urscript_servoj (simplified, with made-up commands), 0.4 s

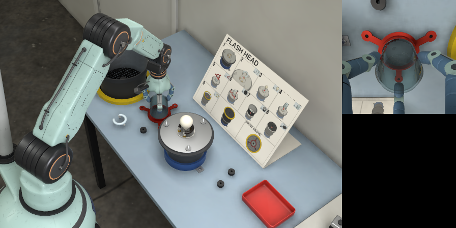R joints -21 38 95 -5 40 -36, 478 196 73, 0 0 -100, 49 87 -1, 63, tips 0 -39 146, 35 20 147, -35 20 146. Torso joints 271. Base. Camera -181 -851 1408, 37 55 -75, 83 -56 0
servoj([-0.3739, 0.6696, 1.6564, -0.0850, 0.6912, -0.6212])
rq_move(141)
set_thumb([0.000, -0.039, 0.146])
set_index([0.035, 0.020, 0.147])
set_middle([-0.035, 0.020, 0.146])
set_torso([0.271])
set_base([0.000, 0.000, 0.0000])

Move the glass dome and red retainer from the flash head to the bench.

servoj([-0.3733, 0.6759, 1.6557, -0.0856, 0.6848, -0.6211])
rq_move(200)
set_thumb([0.000, -0.030, 0.144])
set_index([0.023, 0.014, 0.143])
set_middle([-0.024, 0.013, 0.144])
set_base([0.000, 0.000, 0.0002])
